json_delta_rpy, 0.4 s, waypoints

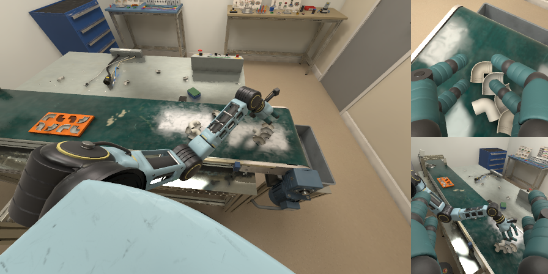R 364 -209 534, 17 97 -16, 98 -16 9, 112, tips 19 -66 131, 19 66 131, -19 66 131, -19 -66 131. L 649 7 99, 60 -44 -67, -59 -81 0, 26, tips 19 21 131, 19 -21 131, -19 -21 131, -19 21 131. Base. Head 30 55. Camera 114 40 560, 50 28 -82, 50 -87 0

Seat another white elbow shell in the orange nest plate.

{"right": {"position": {"x": 2.3, "y": -6.4, "z": -1.5}, "rotation": {"roll": 0.2, "pitch": 0.1, "yaw": 0.0}}, "left": {"position": {"x": 1.4, "y": -4.7, "z": -0.7}, "rotation": {"roll": 0.2, "pitch": 0.0, "yaw": 0.0}, "thumb": {"thumb_x": 0.0, "thumb_y": -0.5, "thumb_z": 0.2}, "index": {"index_x": 0.0, "index_y": 0.2, "index_z": 0.1}, "middle": {"middle_x": 0.0, "middle_y": 0.2, "middle_z": 0.1}, "ring": {"ring_x": 0.0, "ring_y": -0.4, "ring_z": 0.3}}, "base": {"forward": 0.1, "left": -0.4, "turn_left": 0.0}, "head": {"pan": 0.1, "tilt": -0.1}}
